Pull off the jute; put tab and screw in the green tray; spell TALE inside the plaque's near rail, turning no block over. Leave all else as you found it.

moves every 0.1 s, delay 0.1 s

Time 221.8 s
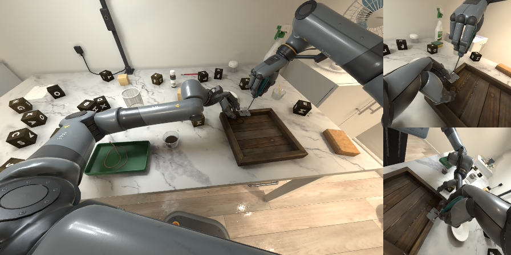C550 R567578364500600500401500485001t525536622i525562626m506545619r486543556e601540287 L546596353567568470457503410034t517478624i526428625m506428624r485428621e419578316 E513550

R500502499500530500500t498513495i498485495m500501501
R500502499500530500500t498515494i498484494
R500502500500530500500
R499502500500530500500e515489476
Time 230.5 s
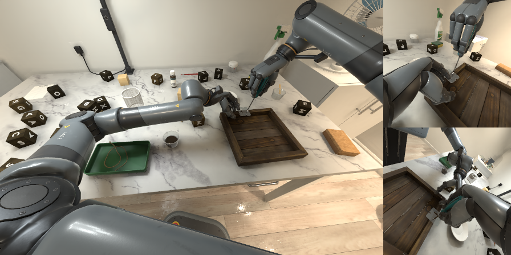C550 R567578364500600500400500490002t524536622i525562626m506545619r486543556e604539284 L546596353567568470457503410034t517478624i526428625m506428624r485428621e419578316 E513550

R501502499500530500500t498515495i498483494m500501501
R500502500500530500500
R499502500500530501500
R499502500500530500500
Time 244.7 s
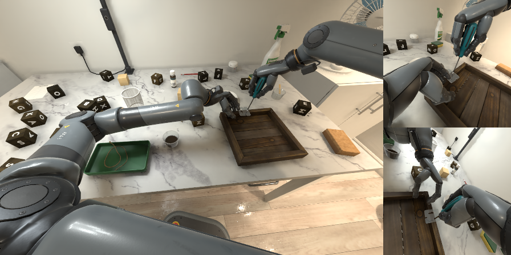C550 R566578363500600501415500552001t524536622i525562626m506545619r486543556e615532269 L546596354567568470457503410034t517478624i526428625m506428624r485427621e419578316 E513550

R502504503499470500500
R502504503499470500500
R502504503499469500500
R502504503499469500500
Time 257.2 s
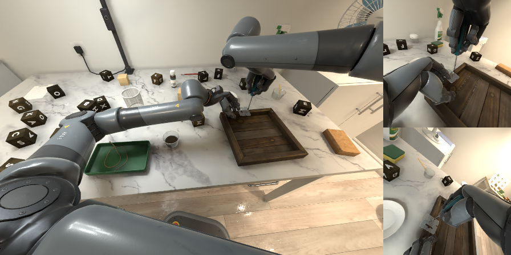C550 R563577365501600500600499497001t525536623i525562626m506545619r486543556e585518290 L547596353567568470457503410034t517478624i526428625m506428624r485428621e419578316 E513550

Rt498512496i498484495m500502502
Rt497509497i498486495m500504502
hold
R500502501
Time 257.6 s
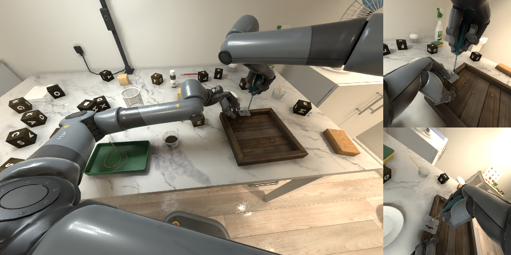C550 R563577365501600500600499492002t524536623i525562626m506546619r486543556e584518290 L546596353567568470457503410034t517478624i526428625m506428624r485428621e419578316 E513550

R500503501
R499504501500499500500 Lr500495502
R499506501500493501500
R500508501500486501500m500503502
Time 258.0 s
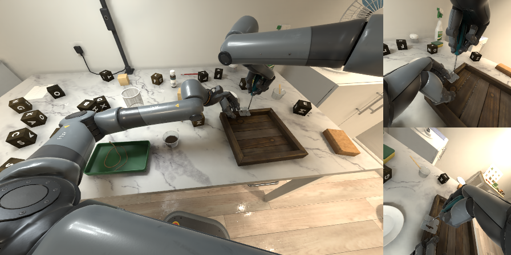C550 R563578365501600500600499494002t524536623i525562626m506546619r486543556e585518290 L546596353567568470457503410034t517478624i526428625m506428624r485428621e419578316 E513550

R501507500499479501500t498512496i498484495m500502502
R500506500499473501500t498514495m500502502
R500505500499470501500t498515494i498483494
R501505499499469501500 Lr500496501
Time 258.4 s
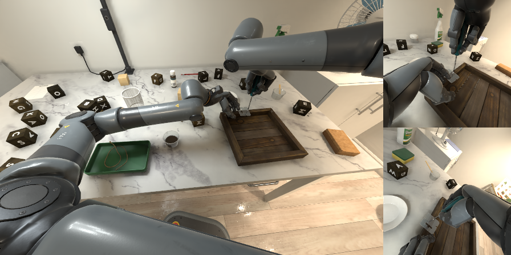C550 R563578365500600500598500521001t524536623i525562626m506545619r486543556e591517286 L546596354567568470457503410034t517478624i526428625m506428624r485427621e419578316 E513550

R501505499499469501500t498514495m500502501
R501505499499470501500
R501504499499470501500
R501505499499469501500
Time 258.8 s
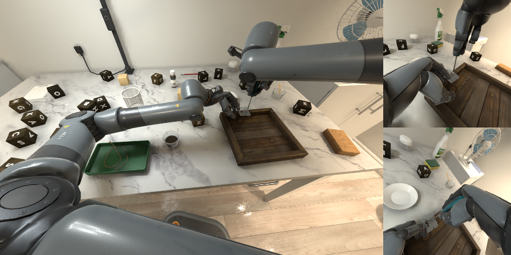C550 R563578364500600500575500566001t525536622i525562626m506545619r486543556e603518276 L546596353567568470457503410034t517478624i526428625m506428624r485427621e419578316 E513550

R502505499499469501500
R502505499499470501500
R502505499499470501500
R503505499499469501500
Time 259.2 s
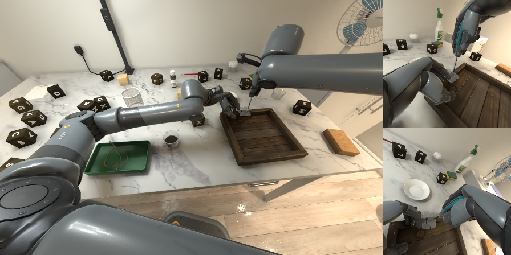C550 R563578363500600500538500592001t525536622i525562626m506545619r486543556e611521268 L546596354567568470457503410034t517478624i526428625m506428624r485427621e419578316 E513550

R503505500499469501500
R503505500499470501500
R503505500499470501500
R504505501499470501500 Lr500497501
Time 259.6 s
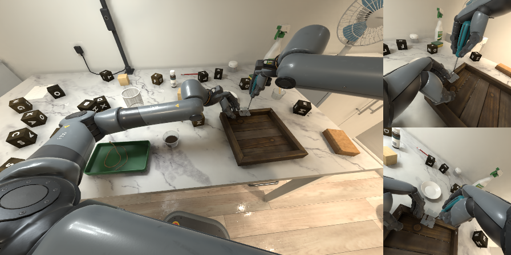C550 R564577363500600500494500600001t525536622i525562626m506545619r486543556e616523262 L546596354567568470457503410034t517478624i526428625m506428624r485427621e419578316 E513550

R504505501499470501500
R504505501500470500500
R503505502500470500500
R503504502499469500500
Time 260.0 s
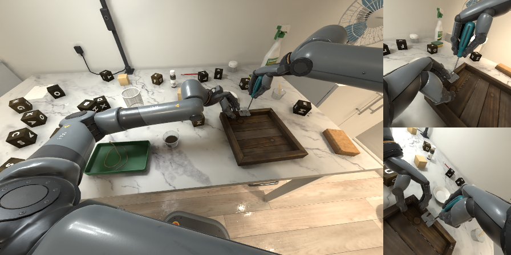C550 R565577363500600501451499587001t525536622i525562626m506545619r486543556e617526262 L546596354567568470457503410034t517478624i526428625m506428624r485427621e419578316 E513550

R503504502499469500500
R503505502499470501500
R503505503499470501500
R503504503499470500500
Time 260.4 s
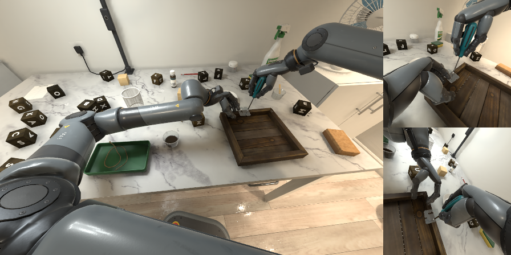C550 R566577363500600501418499557001t525536622i525562626m506545619r486543556e615532269 L546596354567568470457503410034t517478624i526428625m506428624r485427621e419578316 E513550

R502504503499470500500
R502504503499469500500
R502504504499469500500
R501505504499470500500
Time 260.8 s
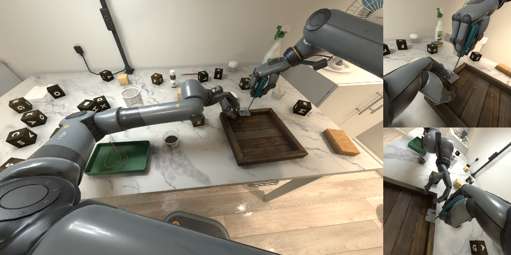C550 R566578363500600500401500515001t525536622i525562626m506545619r486543556e608537279 L546596354567568470457503410034t517478624i526428625m506428624r485427621e419578316 E513550

R501504504500470500500
R500504503500470500500
R500504503499476499500
R500504503499483499500
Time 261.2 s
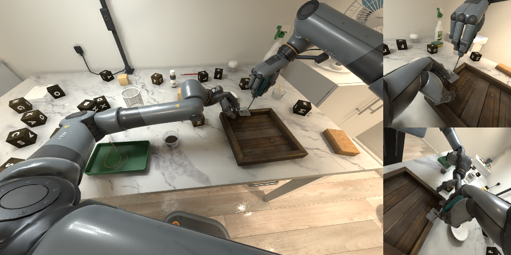C550 R567578364499600501403499476001t525536622i525562626m506545619r486543556e600539287 L546596354567569470457503410034t517478624i526428625m506428624r485428621e419578316 E513550

R500504502500490500500
hold
Lr500497502
hold
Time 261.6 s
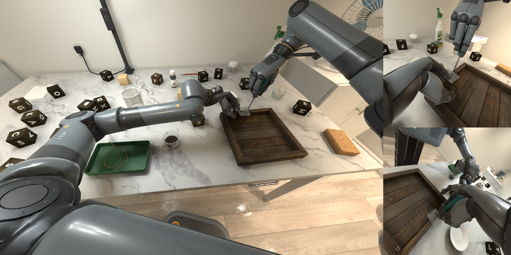C550 R566578364500600500408500461001t525536622i525562626m506545619r486543556e595539291 L546596354567568470457503410034t517478624i526428625m506428624r485428621e419578316 E513550

hold
R501502502
R501499502 Lr500497501
R500493502
R501487501t497509497i498486495m500505503
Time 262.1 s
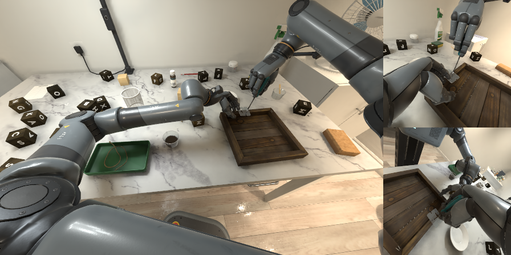C550 R566576364500600500408500461001t525536622i525562626m506545619r486543556e595539291 L546596353567568470457503410034t517478624i526428625m506428624r485428621e419578315 E513550

R507485499501501500500
R518487496504503501500
R535490490508505501500e533494473 L500510500
R550493485512507502500i498485495m500504503e543496461 L500507500
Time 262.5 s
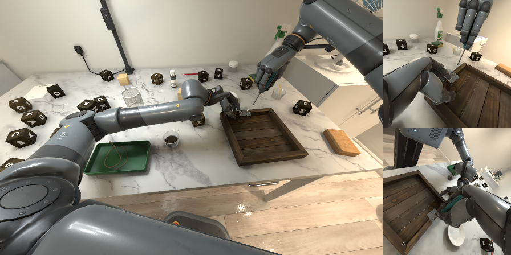C550 R575571362499600507406502465002t524536622i525562626m506546619r486543556e602536285 L547596353567568470457503410034t517478624i526428625m506428624r485428621e419578315 E513550

R557493482513508503500e542498454 L500500500
R558494482514508503500e536500454 L501493501497499502500
R558494482514508502500e529499454 L504488503499497505500
R558493480514508502500e523497456 L508487505501494511500r500501499
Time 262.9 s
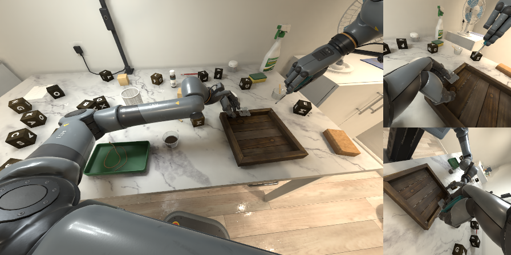C550 R599568354498596528403505477002t524536622i525562626m506546619r486543556e618536264 L547593353564570470459499409034t517478624i526428625m506428624r485425622e420575317 E513550

R558492480514508503500 L515493507503490520500r500502499
R558494481514508503500 L520498510505486526500r500502499
R559495481514508502500 L523501512506484529500
R559494481514508502500 L523502513506484530500
